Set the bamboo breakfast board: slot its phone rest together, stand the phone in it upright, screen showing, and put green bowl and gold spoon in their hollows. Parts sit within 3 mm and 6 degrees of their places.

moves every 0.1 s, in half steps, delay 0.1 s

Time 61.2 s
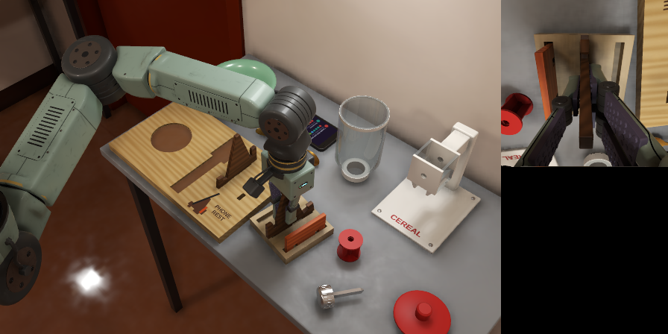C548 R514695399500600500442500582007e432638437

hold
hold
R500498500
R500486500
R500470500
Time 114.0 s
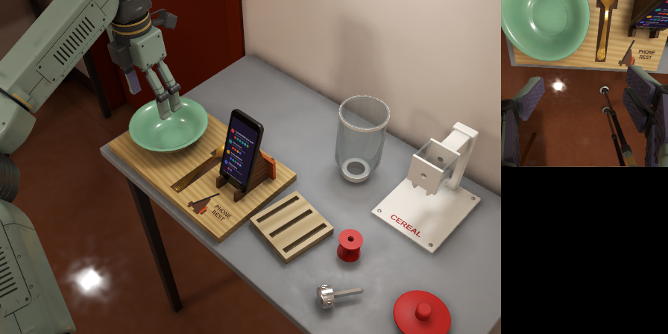C548 R453654437502600499574498433097e406628368

hold
hold
hold
hold
hold
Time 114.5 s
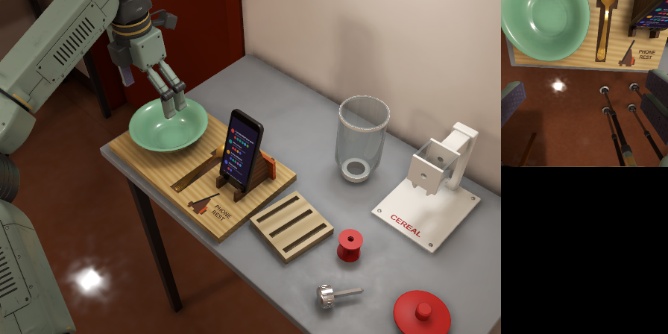C548 R453654437502600499574498433120e406628368

hold
hold
hold
hold
hold
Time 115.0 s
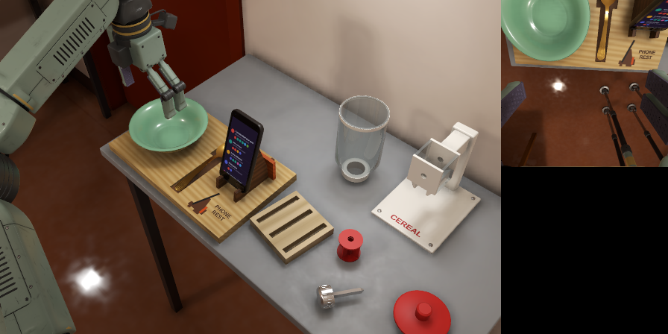C548 R453654437502600499574498433120e406628368

hold
hold
hold
hold
hold
